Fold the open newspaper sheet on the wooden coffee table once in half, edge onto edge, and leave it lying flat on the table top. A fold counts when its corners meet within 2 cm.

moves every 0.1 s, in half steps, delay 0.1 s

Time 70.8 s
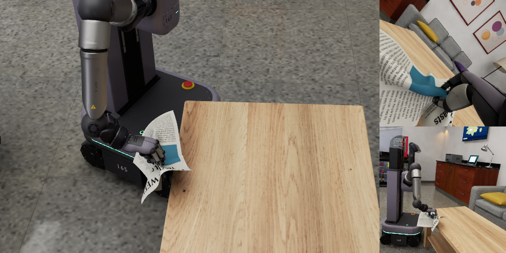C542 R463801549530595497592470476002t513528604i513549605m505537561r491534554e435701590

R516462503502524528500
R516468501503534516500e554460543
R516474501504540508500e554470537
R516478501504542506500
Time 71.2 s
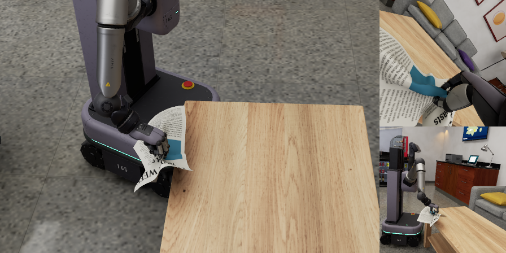C542 R465795549515599495591484462002t513528604i513549605m505537561r491534554e445694598

R518480503506544504500
R518484503506544504500
R516486503506544504500
R518490503504544504500
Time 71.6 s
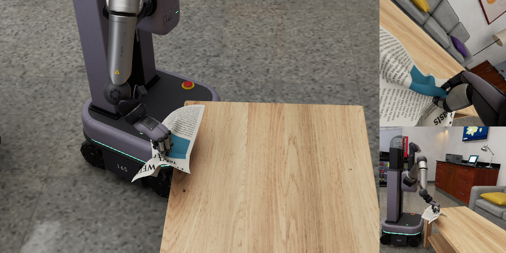C542 R468792549510599495578489438002t513528604i513549605m505537561r491534554e452690604

R518494503504544504500
R518498503504544504500
R516502503506544504500
R516506503506544504500
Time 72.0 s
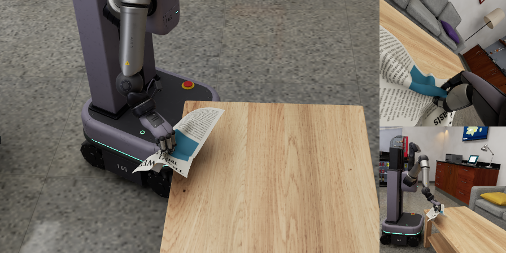C542 R470792549507600495562492422002t513528604i513549605m505537561r491534554e458688608

R518508501504544504500
R518510501504544504500
R516516503504544504500
R514518503506544504500
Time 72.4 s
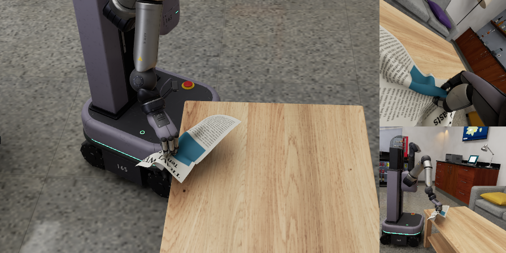C542 R473793549504600496541495409002t513528604i513549605m505537561r491534554e468690613

R514522503506544504500
R514526503504542504500
R514534503504538504500
R512542503502530502500
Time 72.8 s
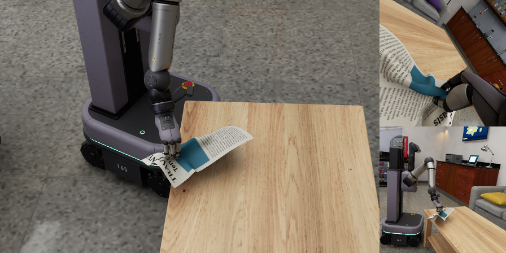C542 R475797550501600499518499402002t513528604i513549605m505537561r491534554e477695616

R508544502502518502500
R506542502
R504528500
R502514500500502500500
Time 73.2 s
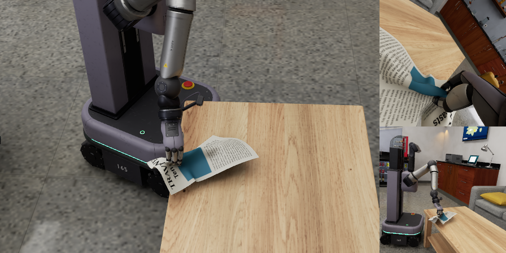C542 R476805550499600500507500400002t513528604i513549605m505537561r491534554e484701615

hold
hold
R500498502
hold
R504498502
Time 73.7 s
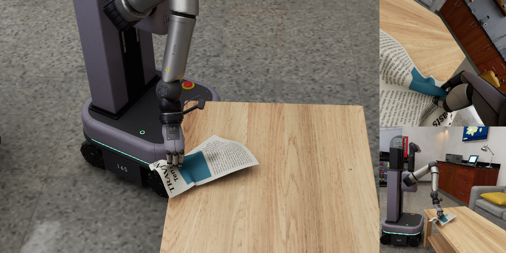C542 R477806550499600500507500400002t513528604i513549605m505537561r491534554e484702615

R514498503500504500500
R526500504500508500500
R538502506498514500500
R546506507498518500500
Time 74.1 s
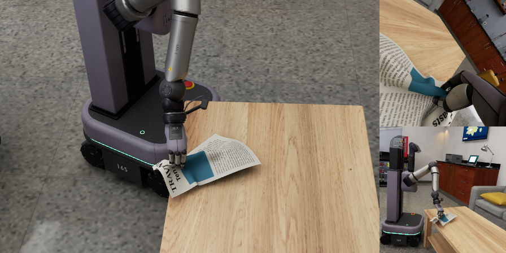C542 R480806550499600500503500400002t512528604i513549605m505537561r491534554e486702617

R550512507498522500500
R550520507500524500500
R546528509500524500500
R538534508500524498500
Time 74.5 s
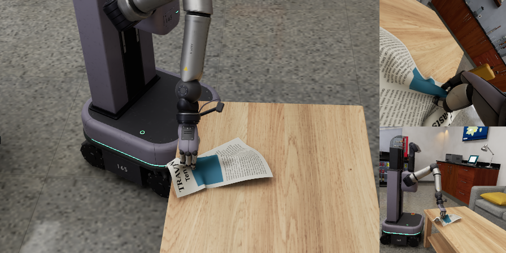C542 R488809551499600500490500401003t512528604i513549605m505537561r491534554e493707621

R530538506498524498500
R520536503498520498500
R512530503498516500500t501501500
R506520502
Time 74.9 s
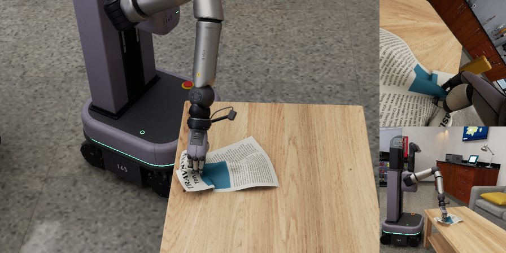C542 R492815552500600499478499402004t512527604i513550605m505537561r491534554e498715623

hold
R500506502500502500500
hold
hold
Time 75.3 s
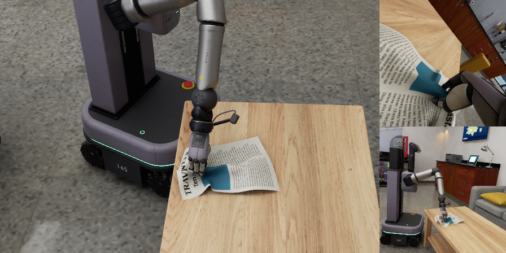C542 R492816552500600499476499403004t512527604i513551605m505537561r491534554e498716623

hold
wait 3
R500504500
R500508500
R502510500
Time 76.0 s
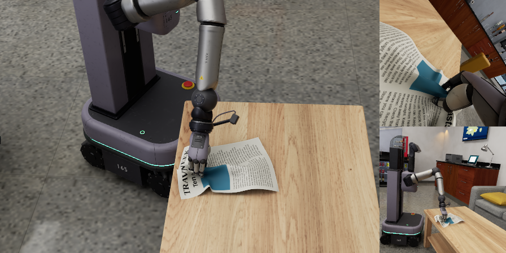C542 R492817552500600499476499403004t513527604i513550605m505537561r491534554e499717623

R502512500
R502514500
R500498500
hold
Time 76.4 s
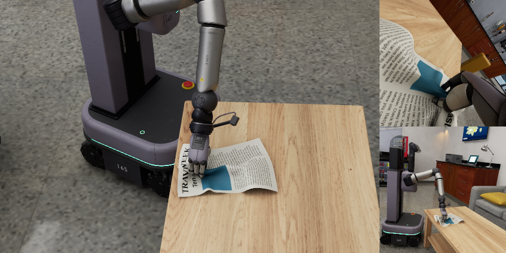C542 R492818552500600499476499403003t512528604i513550605m505537561r491534554e499718623

hold
hold
hold
hold
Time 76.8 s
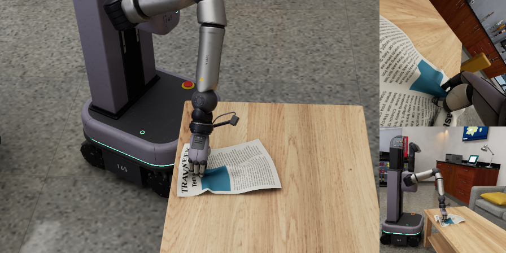C542 R492818552500600499476499403003t513527604i513550605m505537561r491534554e499717623

hold
hold
Rt499493502i499506502m500500501r500500501
Rt500478502i499522502
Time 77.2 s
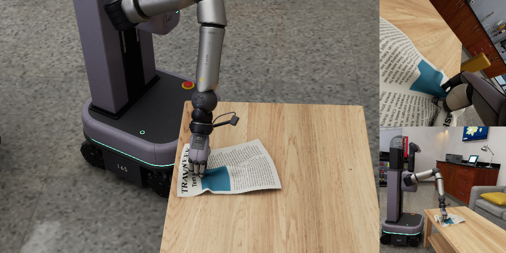C542 R492818552500600499476499403004t513527604i513550605m505537561r491534554e499717623

Rt500469500i499532500m500500501r500500501
Rt500473498i500530497m500500501r500500501
Rt501479497i501519497
Rt501487497i501508498
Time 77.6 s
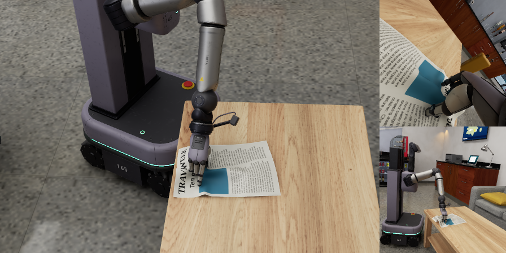C542 R492818552500600499476499403050t512497605i512583606m505537562r491534555e499717623

R500500500t500497499i500501500
R500502500t500502501
Rt500501500i500496501
R500504502t500509502i500488502m500500499r500500499
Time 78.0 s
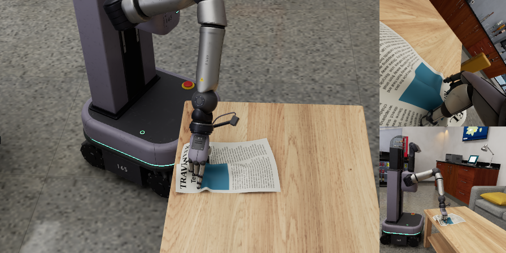C542 R492818551500600499476499403058t513491604i513586605m505537562r491534555e499718623

R500504502t500516503i500482502m500500497r500500497
R500506502t500513503i500487502
Rt500506502i500496501m500500497
R500506502t500501501i500501500m500500497r500500498
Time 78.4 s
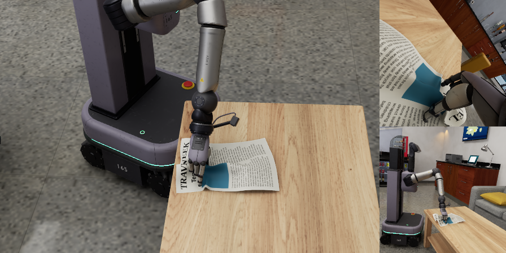C542 R492818552500600499476499403043t512499605i512572607m505537560r491534553e499718623

Rt500499500i500503499r500500498
R500504502t500499500i500505499m500500497r500500498
Rt500498500i500505499m500500499r500501499
Rm500500501
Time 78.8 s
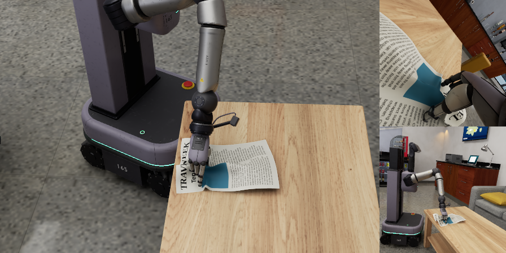C542 R492818551500600499476500403047t512498605i512576606m505537556r491534551e499718623

Rt500498499i500502499m500500502r500500501
Rm500500502r500499502
Rm500500502r500499502
Rt501500500i501499500m500500502r500500502
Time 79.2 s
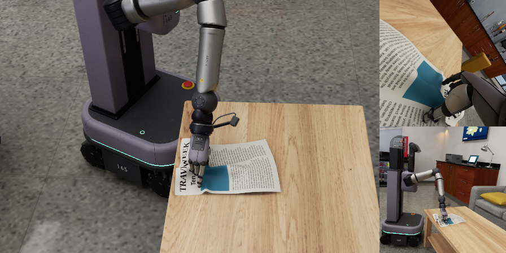C542 R492818552500600500476500403049t512496605i512579605m505537558r492534552e499718623

Ri500499500
R500504502m500500501
Rm500500501r500500501
hold
R500502502
hold
R500504502
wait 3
R500492502500494500500
R500482502500486500500
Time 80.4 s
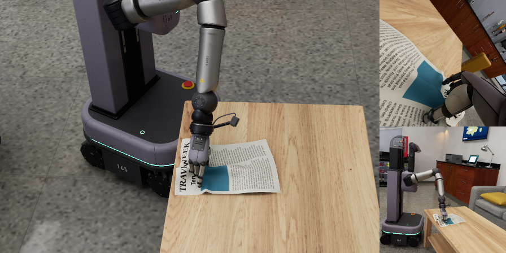C542 R492818552500600500476500403049t512496605i512578605m505537561r491534554e499717622

R498466502500476502500
R496454502500468502500
R496448504500464500500t500498500i500506500m500500502r500500502
R494448504500460500500t500497500i500507500
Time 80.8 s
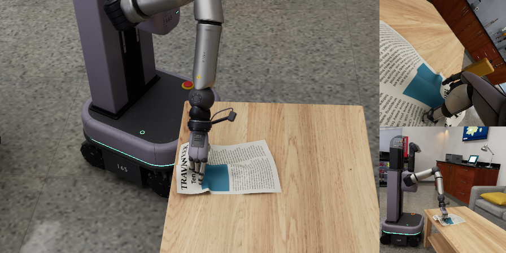C542 R492813552499600500489500401049t513496605i512578605m505537561r491534554e495711622

R494452506500458500500
R492456506500458500500
R490460507500458500500
R490464507500460500500i500501500
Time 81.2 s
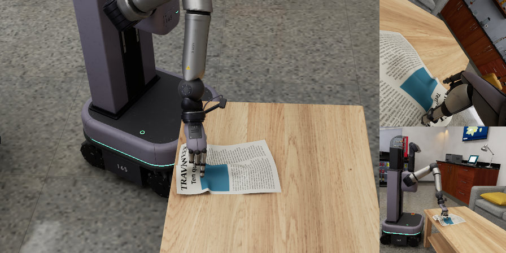C542 R491806552500600500513500401055t513493604i512584605m505537563r491534556e487701619

R489470509500462500500
R489476509500464500500
R490482507500472500500
R492486506500478500500
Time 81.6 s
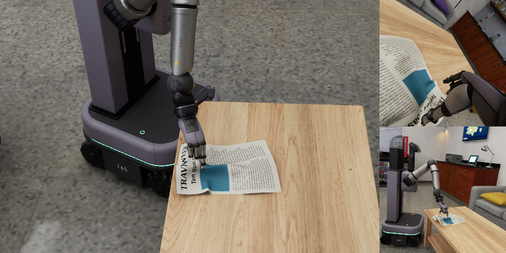C542 R489801553499600500534500406055t513493604i512585605m505537563r491534556e479696616

hold
hold
hold
hold
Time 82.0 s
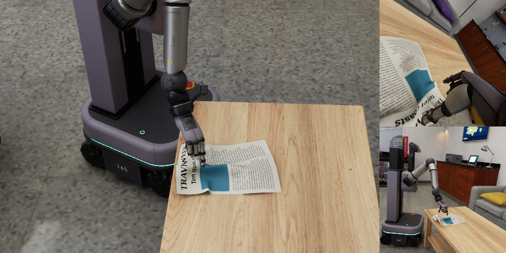C542 R488800554500600500541500409055t513493604i512585605m505537563r491534556e477694615

R504498500500492500500t500496499i500503499
R508498500500484500500
R516498499500474500500e481498481
R520500499500466500500
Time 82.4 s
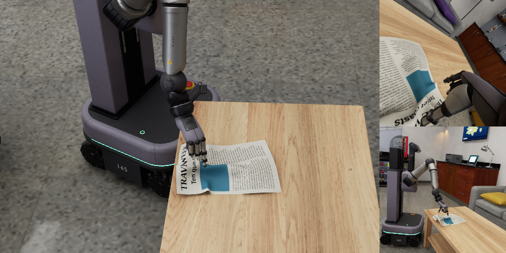C542 R489800554499600500547500412060t513490603i512588604m505537563r491534556e475694613

R524500497500460500500
R522500497500456500500
R522502497500454498500
R520502499500454498500
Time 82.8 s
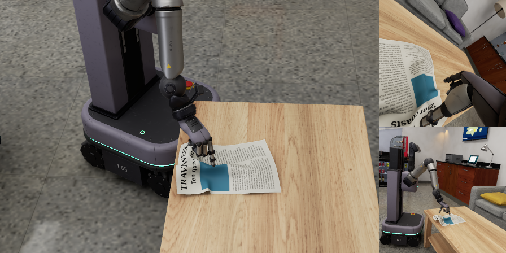C542 R493800553499600500566500425060t513490603i512588604m505537563r491534556e468694607

R520504499500454498500
R518506499500454500500e452512459
R518508499500454500500
R516508499500454500500
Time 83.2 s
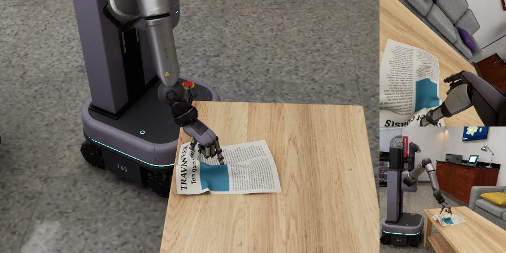C542 R496801553500600500584500445060t513490603i512588604m505537563r491534556e460695600

R514510499500454500500
R510510501500454500500
R510512501500454500500
R508514500500454500500
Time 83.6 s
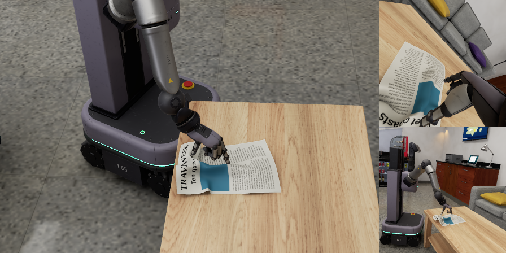C542 R498803553500600500595500469060t513490603i512588604m505537563r491534556e460699597

R506514500500454500500
R504516500500454500500
R504516502500456500500
R502516502500460500500
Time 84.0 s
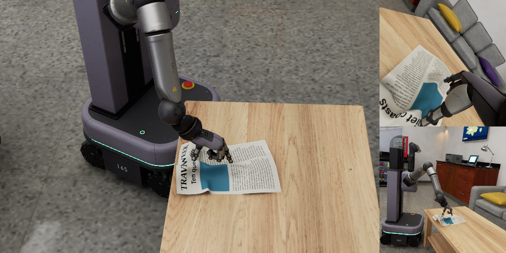C542 R499806552500600500600500494060t513490603i512588604m505537563r491534556e463704594

R502512502500468500500
R500510502500476500500
R500518500e497520486
R500528500
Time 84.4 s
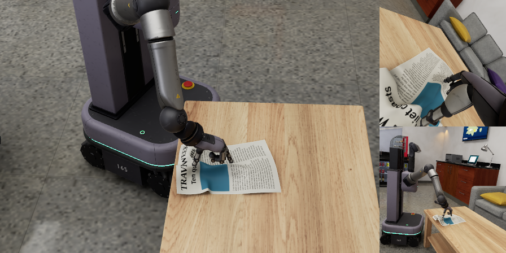C542 R499809553500600500600500510060t513490603i512588604m505537563r491534556e464707592

R500534500
R500534502
R500530502
R500526502i501501500
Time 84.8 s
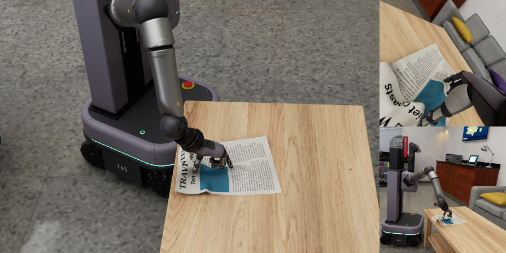C542 R499814553500600500599500510061t513490603i512588604m505537563r491534556e464711589

R500520500
R500516500
R500514502
R502512502
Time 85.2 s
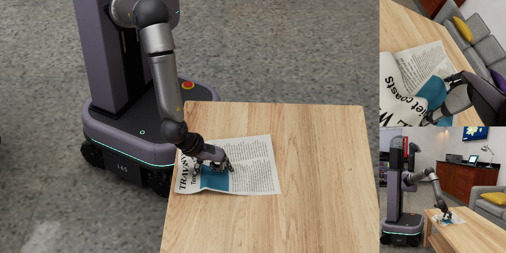C542 R499817552500600500599500510061t513489603i513590604m505537563r491534556e464714588

hold
hold
R500502500i499499500
hold
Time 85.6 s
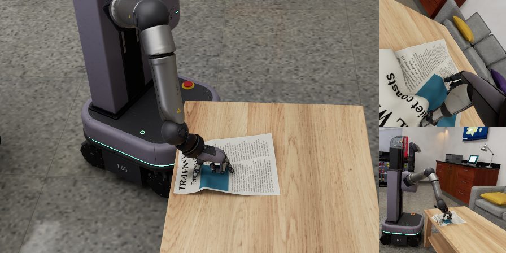C542 R500818553500600500599500510062t513489603i513590604m505537563r491534556e464714588

hold
hold
Rt500501501i500499501
hold
Rt500502501i500498501
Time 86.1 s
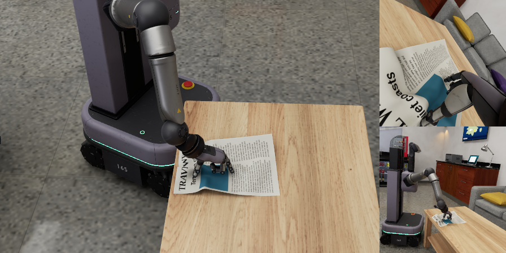C542 R500818552500600500599500510062t513489603i513589604m505537563r491534556e464714588

hold
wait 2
R498492500
R498480500
R498464500498500500500
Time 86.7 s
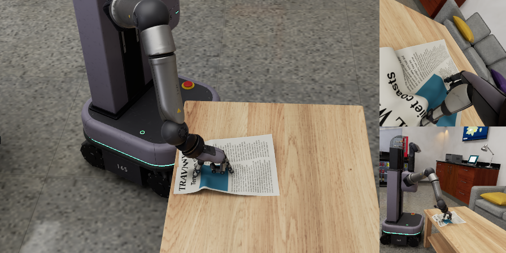C542 R499817552500600500599500510060t513490603i513588604m505537563r491534556e464714588

R500450502t499500500i500501500
R500440502t500499500
R500438502
R500446502e495466520
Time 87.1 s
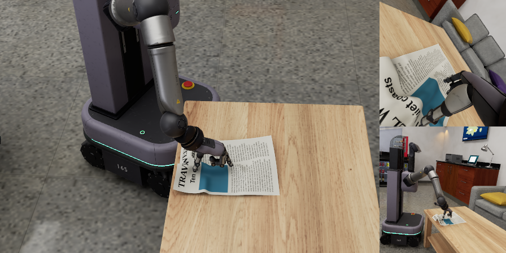C542 R499809552500600499599500510060t513490603i513588604m505537563r491534556e464708592

R500458502
R500474500
hold
hold
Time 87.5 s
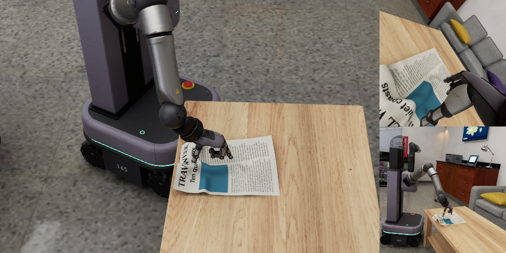C542 R499804552500600500599500510060t513489603i513588604m505537563r491534556e463704594

hold
hold
hold
hold
R500498502
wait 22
Rm500500501
Ri502501500m499501511r500499505
Ri504501500m498514531r499501523
Ri504501500m498534539r498525543
